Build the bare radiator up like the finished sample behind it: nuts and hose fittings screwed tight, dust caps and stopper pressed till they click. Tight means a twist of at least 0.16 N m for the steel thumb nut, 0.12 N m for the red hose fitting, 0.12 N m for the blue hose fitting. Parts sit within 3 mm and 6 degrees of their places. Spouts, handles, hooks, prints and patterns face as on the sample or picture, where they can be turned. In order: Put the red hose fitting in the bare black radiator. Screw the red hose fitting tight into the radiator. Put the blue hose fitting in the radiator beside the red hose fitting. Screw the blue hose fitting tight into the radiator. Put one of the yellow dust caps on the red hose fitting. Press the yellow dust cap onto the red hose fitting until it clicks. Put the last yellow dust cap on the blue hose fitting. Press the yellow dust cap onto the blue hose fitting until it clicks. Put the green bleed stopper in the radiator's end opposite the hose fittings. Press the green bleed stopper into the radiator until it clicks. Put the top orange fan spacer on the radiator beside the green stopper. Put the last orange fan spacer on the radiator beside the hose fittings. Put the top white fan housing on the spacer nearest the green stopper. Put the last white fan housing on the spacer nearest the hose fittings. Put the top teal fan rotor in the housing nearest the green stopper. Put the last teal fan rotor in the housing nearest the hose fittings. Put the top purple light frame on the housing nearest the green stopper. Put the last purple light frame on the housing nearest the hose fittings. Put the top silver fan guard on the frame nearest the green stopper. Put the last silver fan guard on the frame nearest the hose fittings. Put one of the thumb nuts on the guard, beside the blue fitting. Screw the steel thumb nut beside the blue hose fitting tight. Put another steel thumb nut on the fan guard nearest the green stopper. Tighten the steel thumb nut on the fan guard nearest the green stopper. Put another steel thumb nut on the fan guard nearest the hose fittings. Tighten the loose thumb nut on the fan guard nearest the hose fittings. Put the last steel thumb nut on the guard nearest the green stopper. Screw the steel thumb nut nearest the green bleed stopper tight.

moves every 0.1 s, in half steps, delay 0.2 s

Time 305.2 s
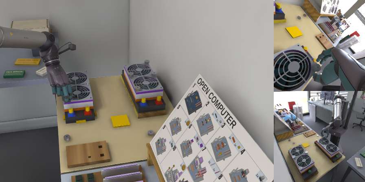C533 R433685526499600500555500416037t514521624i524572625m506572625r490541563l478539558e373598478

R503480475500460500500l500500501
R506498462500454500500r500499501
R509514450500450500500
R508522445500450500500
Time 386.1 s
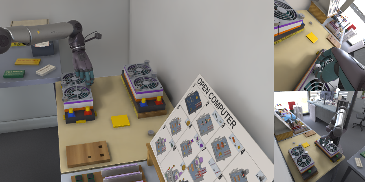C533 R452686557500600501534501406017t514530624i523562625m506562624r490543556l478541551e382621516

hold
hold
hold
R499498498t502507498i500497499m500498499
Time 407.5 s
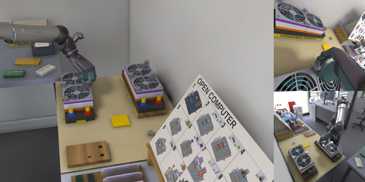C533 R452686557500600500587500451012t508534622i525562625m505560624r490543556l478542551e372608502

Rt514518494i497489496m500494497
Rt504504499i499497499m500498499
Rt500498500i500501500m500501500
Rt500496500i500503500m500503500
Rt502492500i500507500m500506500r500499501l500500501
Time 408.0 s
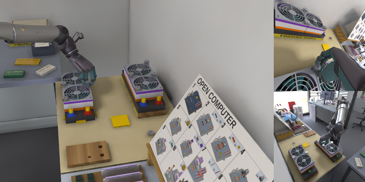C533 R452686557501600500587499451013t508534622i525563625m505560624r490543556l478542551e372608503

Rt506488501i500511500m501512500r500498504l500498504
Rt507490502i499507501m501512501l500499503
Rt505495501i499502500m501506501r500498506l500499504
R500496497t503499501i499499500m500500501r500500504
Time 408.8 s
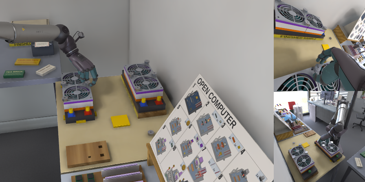C533 R452685557500600500587500451037t514521624i524572625m506573625r490541562l478540556e372608503

R536468464500464500500
R555488450500458500500r500500501l500500501
R568504437500454500500
R574510432500452500500
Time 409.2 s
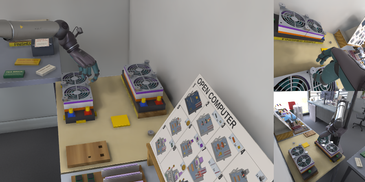C533 R455679555500600500592500461037t515521624i524572625m506572625r490541566l479539559e372605498

R575514431500452500500
R577514430502452499500
R579516428502452499500
R577516427502452499500
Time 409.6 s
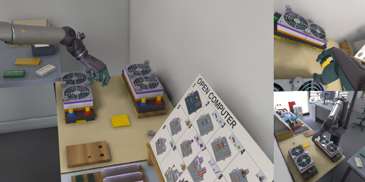C533 R466680545500600499599500486037t515521624i524572625m506572625r490541566l479539560e375602490

R579516428500452500500
R579516428500452500500
R577516430500450500500
R579516428502450499500
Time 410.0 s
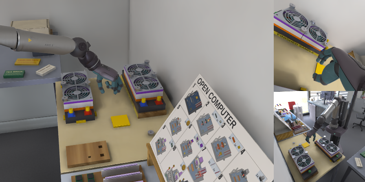C533 R479683534500600500599500513037t515521624i524572625m506572625r490541566l479539560e382601482

R579514428502452499500
R577514427502452499500
R577516427502452499500
R577516427502450499500
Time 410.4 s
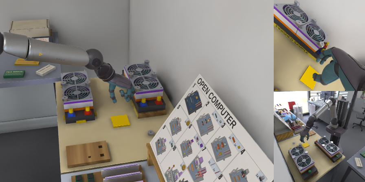C533 R492686523499600499592501540037t515521624i524572625m506572625r490541566l479539560e394604473

R579516428502452499500
R577516430502452499500
R575518431502452499500
R571522435502452499500
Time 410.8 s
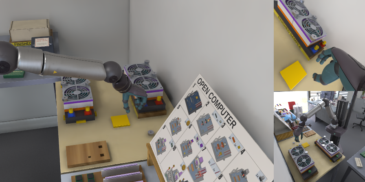C533 R505689512500600500577501563036t515521624i524572625m506572625r490541566l479539560e408610460

R560528443500454500500
R547532456500460500500
R529532472500470500500
R513526485502480499500
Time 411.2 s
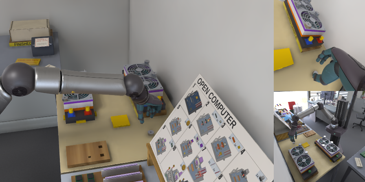C533 R517692501500600500558500582036t515521624i524572625m506572625r490541566l479539560e422623451

R504516492500488497500
hold
R500500500500498500500
hold
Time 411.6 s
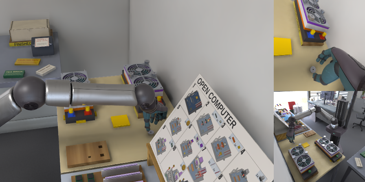C533 R521697498500600500545500589036t515521624i524572625m506572625r490541566l479539560e428631448

hold
R497500500
Rt500501500i500499500m501499500
R497504500t501504499m500498499
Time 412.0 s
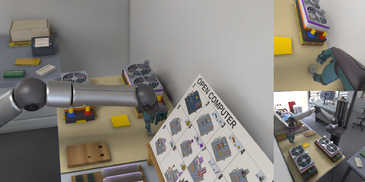C533 R521698498500600500544500590036t515521624i524572625m506572625r490541566l479539560e428631449

R497512500t500501500m500499500
R497526500
R497540500
R498542501
R498536501
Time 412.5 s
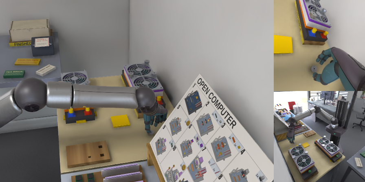C533 R521699498500600500544500590034t515522624i524571625m506571625r490541566l479539560e428632448

R498524501
R497512500
R497504500
hold
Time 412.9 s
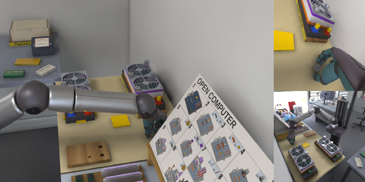C533 R521706498500600500544500590034t515522624i524571625m506571625r490541566l479539560e430634448

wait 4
R498500501
hold
hold
hold
Rt500502500i500499500m500498500
Rt500512500i500489500m500488500
hold
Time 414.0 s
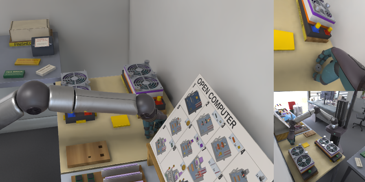C533 R521707498500600500544500590034t515522624i524571625m506571625r490541566l479539560e430634448

Rt500512500i500488500m500489500
Rt501503499i499501500m500499499
Rt501507497i499501499m500498497r500500498l500500498
Rt501512495i499499498m500496496r500500497l501500497
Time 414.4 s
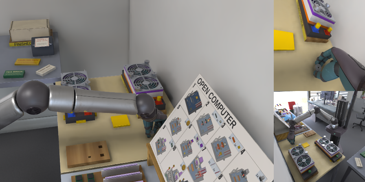C533 R521706498500600500544500590018t515529626i524561626m506562627r490541566l479539560e430634448

R497490500t501510497
R497476500t500510498i499495499m500493498r500500497l501501497
R497456500499498498500t500506499m500494499r500500497
R499438498499494498500i499497500l500500498
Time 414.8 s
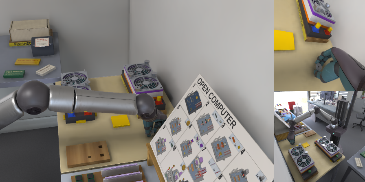C533 R521706498500600500544500590017t516531624i524563625m506564625r490540563l479539557e430634448

R495416504500486500500t500507498r500500497l500500498
R492394509500476500500i500498499l500500498
R471394531500468500500t499507498m500495498r500501497l500501498
R448408556500462500500
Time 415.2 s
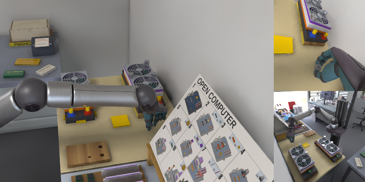C533 R521696498500600500540500591018t515530624i523563625m506563626r490540560l479540554e428632449

R426436584500462500500
R414462598500464500500r499501499l500501499
R407480606500466500500
R404488608501466502500
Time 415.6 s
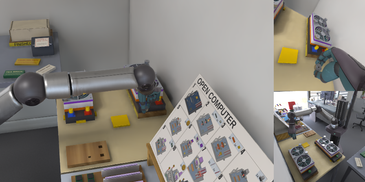C533 R513682508501600500521500598018t515530624i524562625m507563626r490541558l479541552e427629452

R404490608500468500500
R405492610500468500500
R406492607500468500500
R406492607501468502500
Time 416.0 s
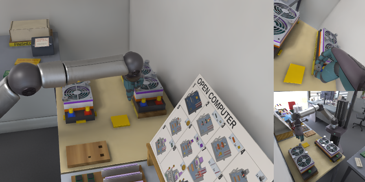C533 R498680525501600500502500600018t515530624i524562625m507563626r490542557l478541552e423624457

R406492607501468502500
R406492607500468500500
R406492607500468500500
R406492607500468500500
